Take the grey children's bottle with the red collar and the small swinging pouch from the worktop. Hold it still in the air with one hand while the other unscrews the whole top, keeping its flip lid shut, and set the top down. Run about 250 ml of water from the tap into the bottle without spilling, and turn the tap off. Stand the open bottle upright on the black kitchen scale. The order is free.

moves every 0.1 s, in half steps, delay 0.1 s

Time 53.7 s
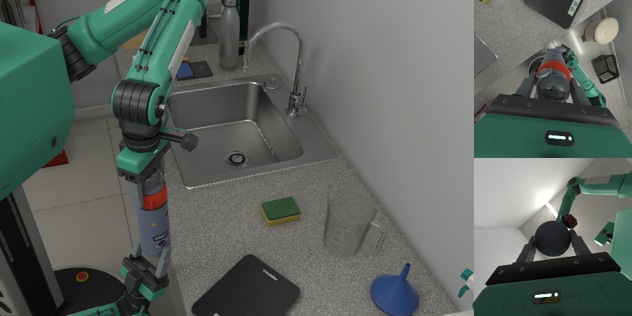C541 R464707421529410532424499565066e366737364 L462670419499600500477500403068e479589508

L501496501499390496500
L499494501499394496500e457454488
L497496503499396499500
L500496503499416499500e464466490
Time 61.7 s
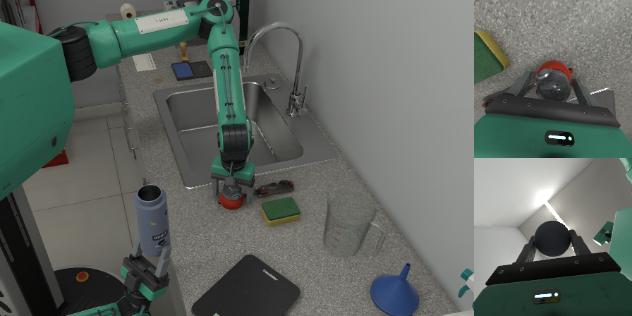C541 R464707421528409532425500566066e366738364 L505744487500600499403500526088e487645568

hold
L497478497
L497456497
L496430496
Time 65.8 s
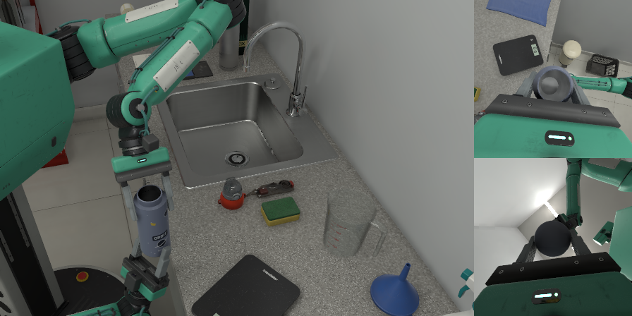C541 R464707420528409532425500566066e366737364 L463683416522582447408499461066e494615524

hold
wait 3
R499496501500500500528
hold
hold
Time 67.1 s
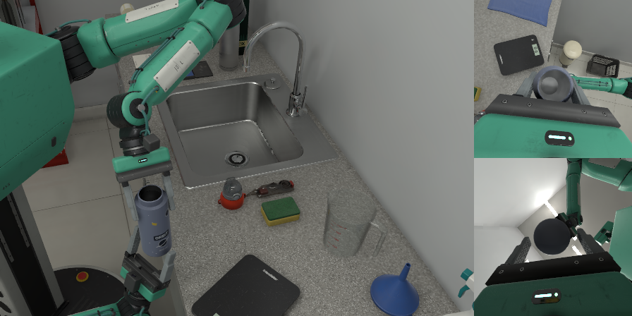C541 R464708420528409531425499566097e366738364 L464683417523582447408500460066e494616525

R474546475 L555498575500480500500e489508583
R470556470500500500505 L567498588500476500500e483510600
R472554469 L568498592500474500500
R474548472 L568498595500472500500
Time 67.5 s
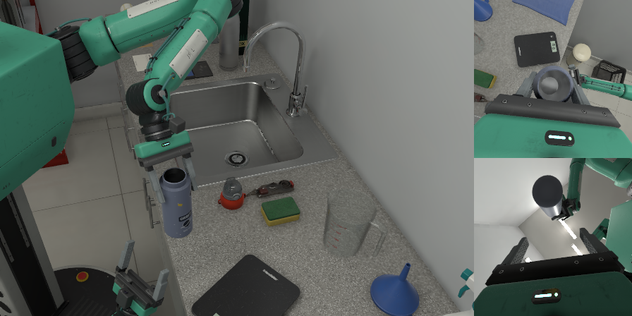C541 R458719414528409531425499566108e362738362 L479683435531582452416500445066e491618547

R480538478 L567500596500472500500
R485522487 L564500599500472500500e462522600
R492508494 L558500602501472499500
L551502606501472499500
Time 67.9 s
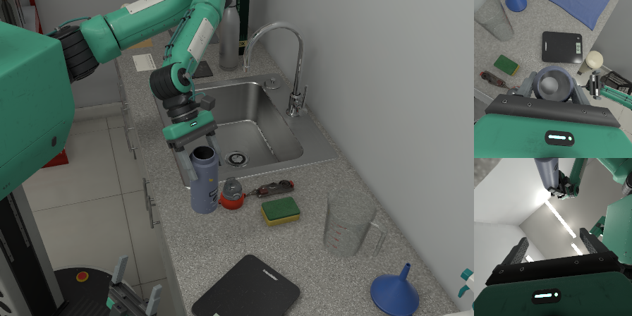C541 R455725411528409531425499566108e360738362 L493684455540582459429500429066e483624569

L544504607500472500500
L538504609500472500500
L533506613500470500500e434542588
L525508613500470500500e430544580
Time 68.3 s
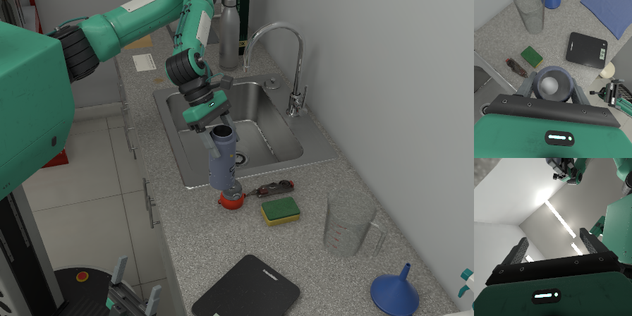C541 R455725411528409531425499566108e360738362 L502685478548582468445500417066e471634588

L518508614500472500500e423550576
L512510617501472501500
L508510615500472500500
L501514616501470499500
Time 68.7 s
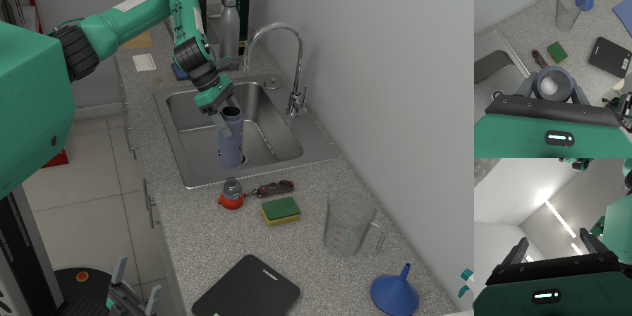C541 R455725411528409531425499566108e360738362 L506688499552582477461499408066e458642601

L494516614501470499500
L485518614500470500500
L480520614500470500500e395568534
L473522612501470501500e393568528
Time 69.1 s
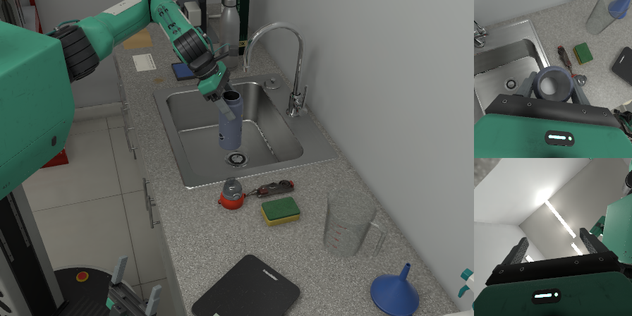C541 R455725411528409531425499566108e360738362 L505692527557582490484499401066e431660614

L467524609500472500500e387564516
L463526607500472500500e383552512
L461528609500470500500e384548503
L467538603501470501500e397540497
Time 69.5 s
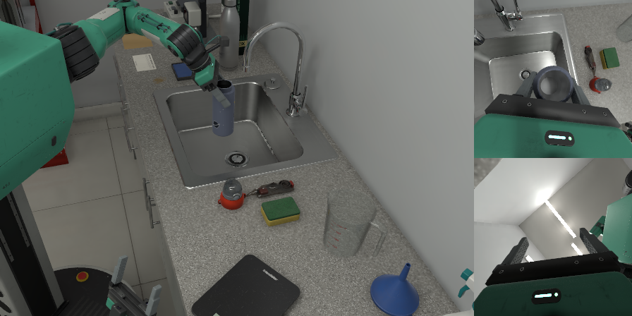C541 R455725411528409531425499566108e360738362 L498698550557582502504499400066e407672617

L477552597501472499500e408530492
R499500499 L488570584501476499500e427520491
L497586571500480500500e451514491
L512592557500482500500e480512493
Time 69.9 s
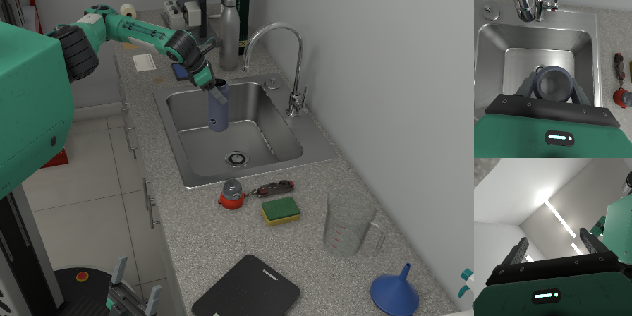C541 R455725411528409531425499566108e360738362 L496713568556582513522500402066e390677615

L522592548500484500500e504512496
L535586541500490500500e526508498
L545576537e535506500
L554570535e550502501
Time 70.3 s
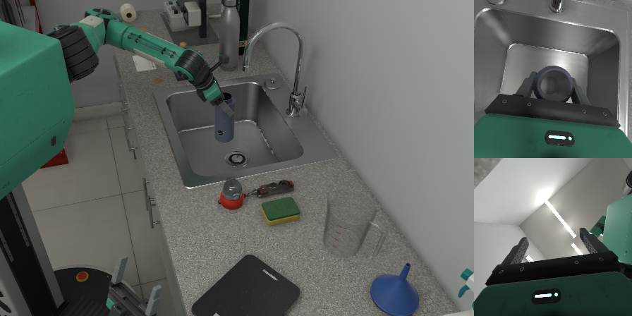C541 R455725411528409531425499566108e360738362 L503731578555582517530500405066e393679615

L559564532500500500500e558502501
L557564527e559504500
L544564519
L526560511
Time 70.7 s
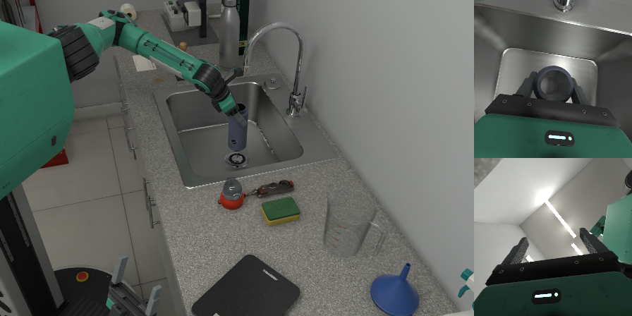C541 R455725411528409531425499566108e360738362 L514745584555582517530500405066e401680615

L511546506501500499500e535482503
L503538503e562426514
L499534499e579402515
L499532496e578420505
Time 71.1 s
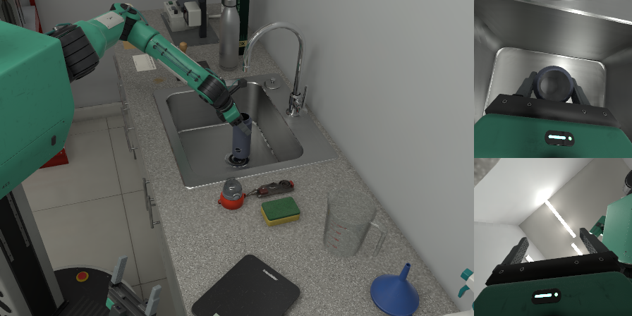C541 R455725411528409531425499566108e360738362 L517755585555582518530500405066e410674616

L497518497e544456500
Le518484499
hold
hold
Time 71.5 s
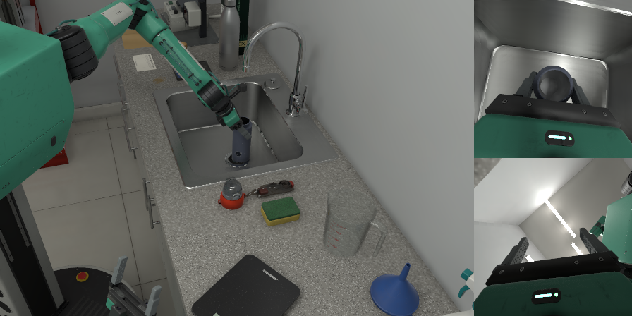C541 R455725411528409531425499566108e360738362 L517758585555581518530500405066e420664617

hold
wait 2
R499500499
hold
R499498499
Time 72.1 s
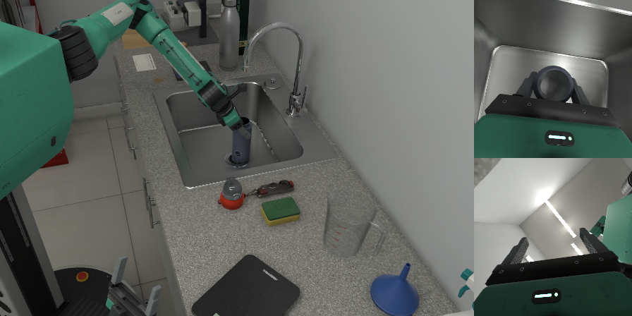C541 R455725410528409531425499566108e360738362 L517758585555582517530500405066e420664617

hold
hold
L496504498499500501529
hold
L497502500
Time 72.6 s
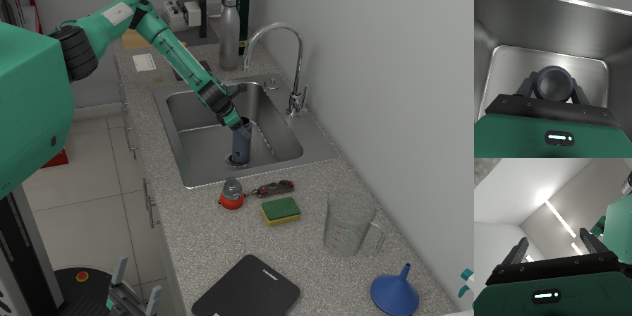C541 R455725410528409531425499566108e360738362 L517759585555582517530500405070e420664617

hold
L492488497
L482474495e483488505
L468454492e474472507
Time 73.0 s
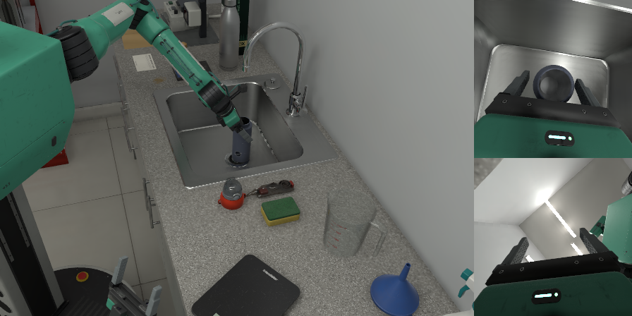C541 R455725410528409531425499566108e360738362 L516758584555582517530499405095e418663617

L457434485e461458511
L458424481501498499497e466462507
L475424482504492496500
L499434484507482493494
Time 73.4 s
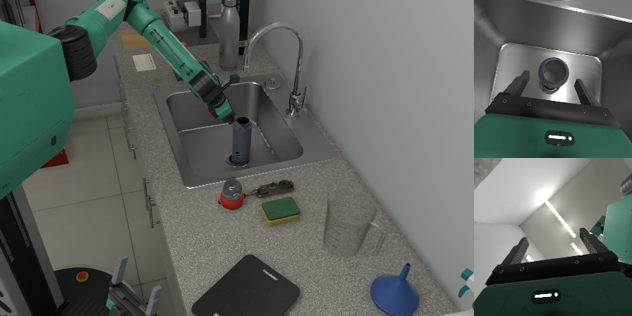C541 R455725410528409531425499566108e360738362 L508745581555582518531500405092e411656619

L520448487510474491500
L533456489512470489494
L542460489513466488500e587490485
L544460489513466488495e601480477
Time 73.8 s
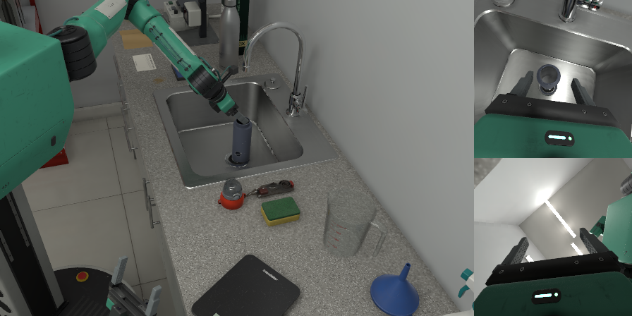C541 R455725410528409531425499566108e360738362 L513735579555576534548504412080e421656617

L546462488513466488500e603484470
L544462489513466488494
L543460488513466488500
L543460488515466489494
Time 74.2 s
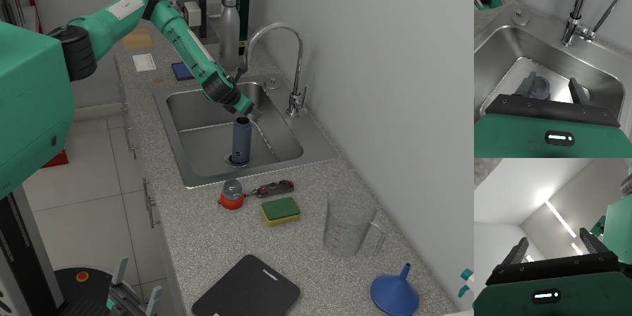C541 R455725410528409531425499566108e360738362 L522729577551569551566506425069e436653613

L543460488515468489500
L544460486513468488494
L542462486513466488500
L540462488513466488494
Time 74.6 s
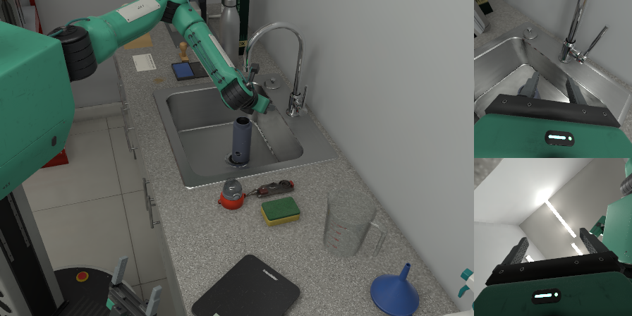C541 R455725410528409531425499566108e360738362 L532720574541558570584506447057e459650601

L542462489513468488500
L541462492513468488494e569486436
L541468495513468488500
L549472504512472489500
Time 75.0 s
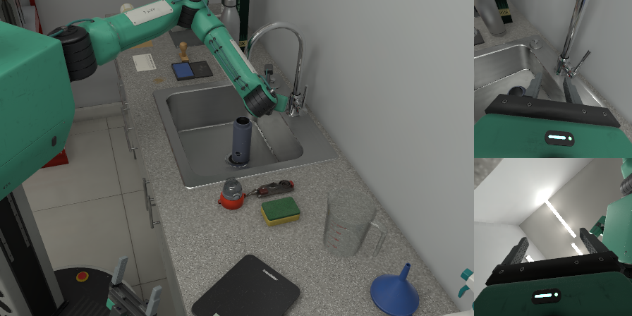C541 R455725410528409531425499566108e360738362 L542713572526548583595503469045e472648589

L567484520507484493500
L578492535
L575502543
L558508545e518502475
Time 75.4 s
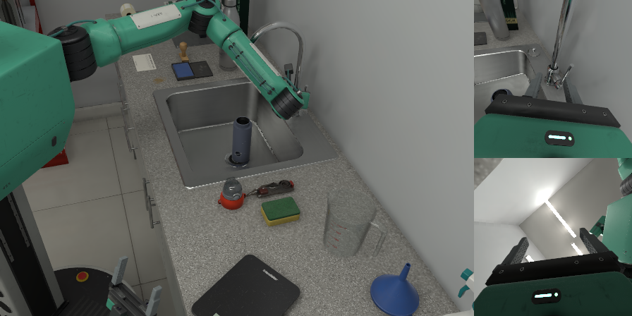C541 R455725410528409531425499566108e360738362 L556711577519544588598500479045e479648581

L536512545
L519514545
L510516540
L504512529
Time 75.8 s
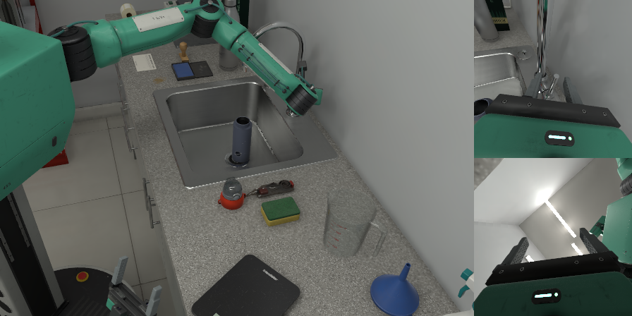C541 R455725410528409531425499566108e360738362 L564715586519544588598500479045e480649580

L501506516
L498498504500500500500
hold
hold
